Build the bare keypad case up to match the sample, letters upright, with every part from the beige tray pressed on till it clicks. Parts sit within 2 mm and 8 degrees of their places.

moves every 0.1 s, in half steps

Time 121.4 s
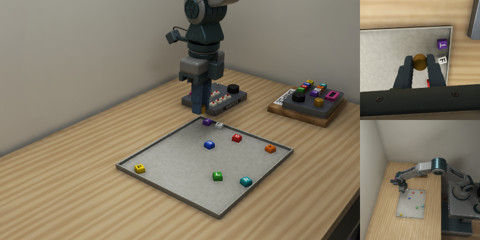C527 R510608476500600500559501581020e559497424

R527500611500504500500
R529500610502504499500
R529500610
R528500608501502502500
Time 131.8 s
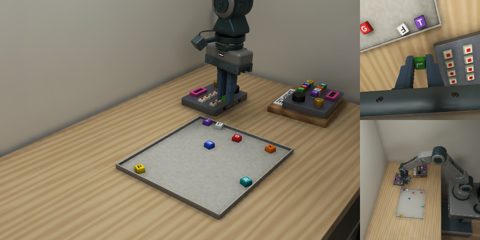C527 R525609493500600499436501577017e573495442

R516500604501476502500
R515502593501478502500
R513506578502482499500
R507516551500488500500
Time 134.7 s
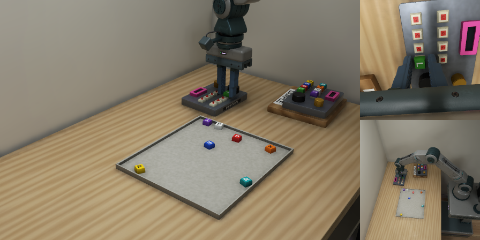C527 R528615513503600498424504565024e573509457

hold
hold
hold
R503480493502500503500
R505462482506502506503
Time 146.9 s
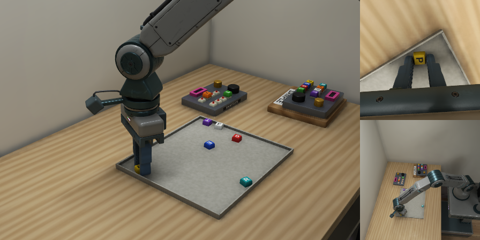C527 R479621431500600500458500591017e545508413

hold
R500500500500500500494
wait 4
R502474503500498500500
R508448512500496500500
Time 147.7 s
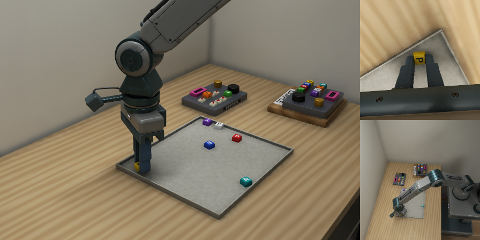C527 R479618432500600500457500590017e546507413

R524436540500490500500
R540446569500486500500
R550466591500484500500
R556486597500484500500
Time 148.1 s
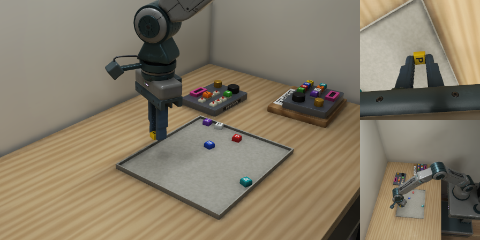C527 R488608447500600500448500586017e554500419

R556498600500484500500
R559500600500484500500
R560500602500484500500
R559500600500484500500
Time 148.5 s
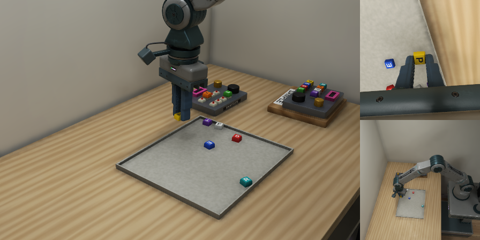C527 R500608468500600500439500579017e561499430

R557500599500484500500e525504548
R559500600502484499500
R557500601502484499500
R555500598500484500500
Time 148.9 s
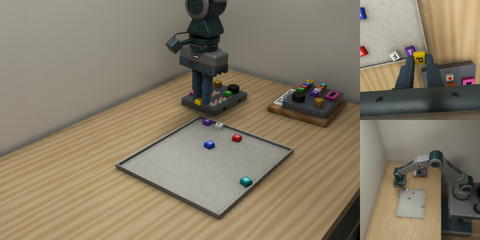C527 R511608489500600500430500571017e566500441

R550502587500486500500
R543506572500488500500
R526516547501490502500
R514522525501494502500
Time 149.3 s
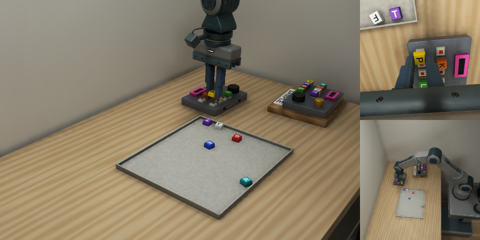C527 R519610502500600500424500565017e571503450

R505516508
R501506502
hold
hold
R500506500500500500490
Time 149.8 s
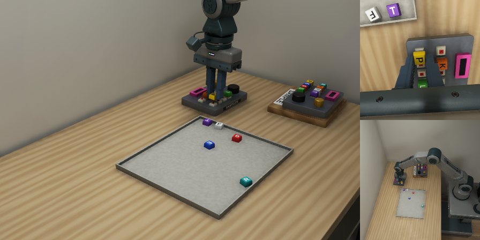C527 R519612502500600500424500565017e571504451

R501510502
R501512502
R500510500
R502510499
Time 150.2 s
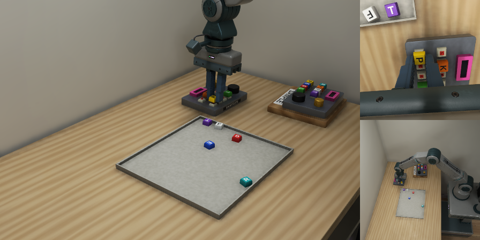C527 R519614503500600500424500565017e570505452

R502510499
R500510500
R500510500
R500514500
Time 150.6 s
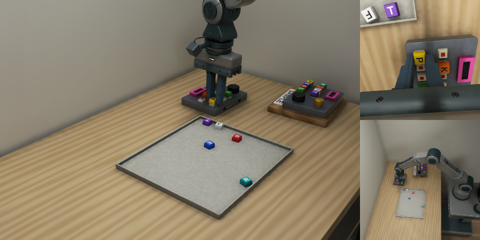C527 R519615503500600500424500565017e570506452

R500518500
R500518500
R500516500
R500506500
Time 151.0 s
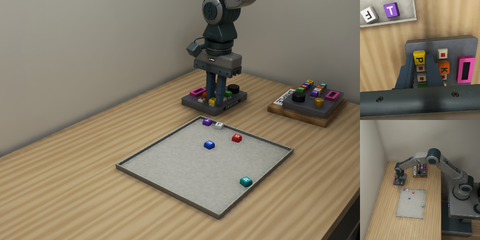C527 R519615503499600500424499564017e570506452

R500498500
R500494500
hold
R500494500500500500500
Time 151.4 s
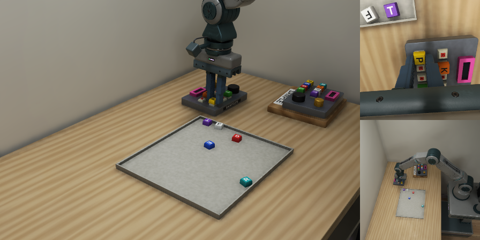C527 R519615503500600500424500564017e570506452

hold
R500496500500500500510
R500496500500500500507
hold
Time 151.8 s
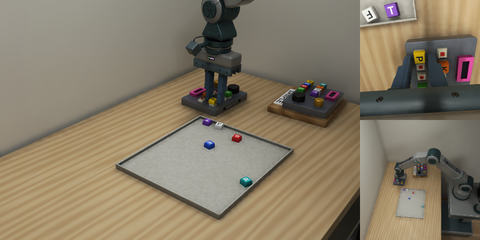C527 R519614503500600500423500564024e570506452

hold
hold
hold
R502480492
R504462476500502500503
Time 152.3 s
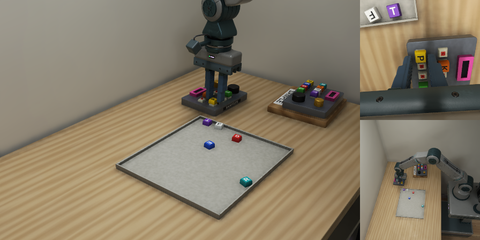C527 R519612502500600500424500565024e570505451

R507464441500506500500
R510482410500510500500
R511494392500512500500
R513498389500512500500
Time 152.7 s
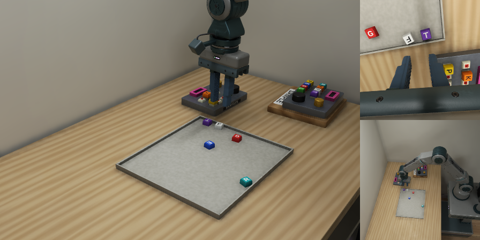C527 R522609483500600500428500570027e573495441

R515500388499510498500e505460435
R513500389499510498500e505464435
R513498389499512498500
R513498389500512500500
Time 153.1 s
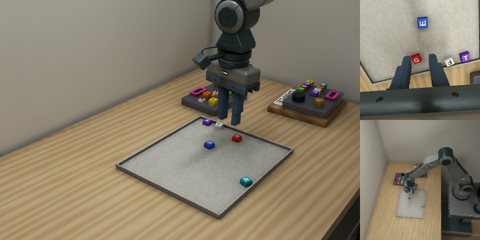C527 R525608460500600500434500576027e574487428

R513500389500510500500
R511500390500510500500
R513500391497510499500
R514500393497510499500
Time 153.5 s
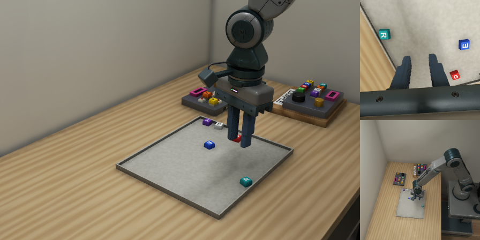C527 R528609437500600500440500580027e577482416

R512504406499510498500
R509508422500508500500
R507516448500506500500
R504520469
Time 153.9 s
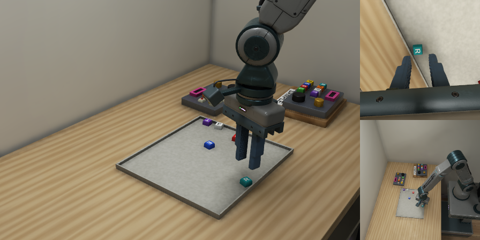C527 R530611422500600500445500583027e578480408

R501516487500502500500
hold
hold
hold
hold
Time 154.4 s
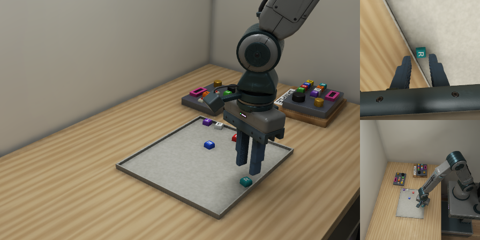C527 R530612421500600500445500584027e577481408

hold
R498512501
R496526501
R496530501
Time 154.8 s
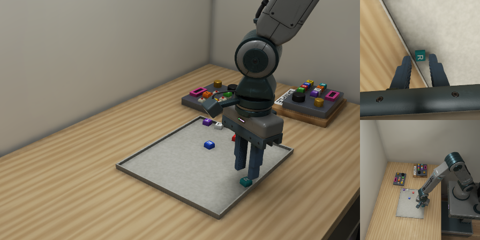C527 R529616422500600500445500584027e574482409

R498526501
R500518500500502500500
R500512500
R496504505
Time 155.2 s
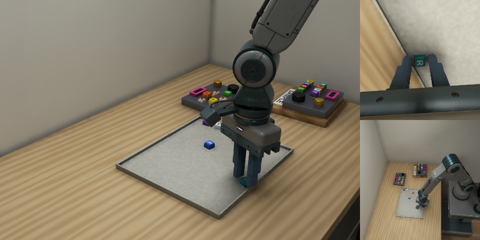C527 R529619422500600500446500584027e571484410

R493500512
R493500514
R492500513
R490500514
